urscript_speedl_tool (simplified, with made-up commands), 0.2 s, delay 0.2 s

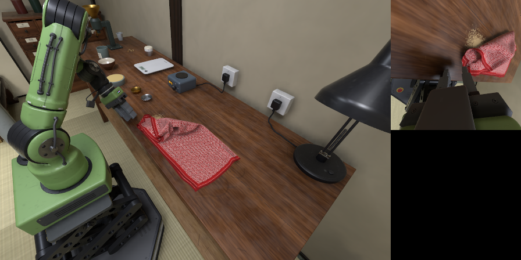R -264 486 599, 55 82 -16, 79 -57 -23, 30. Camera 1295, 2 68 73, 100 -3 0

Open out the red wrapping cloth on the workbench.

speedl(in_tool([-0.032, 0.103, -0.017, 0.42, -0.04, 0.20]), a=5)
rq_move(143)
